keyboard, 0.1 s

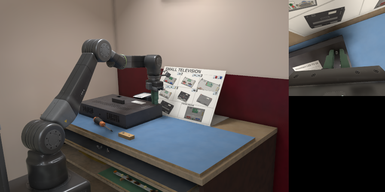R 42 384 1490, 0 100 0, 51 0 -86, 15. Base. Camera 482, -1 23 97, 100 4 0

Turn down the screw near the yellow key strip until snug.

> q13
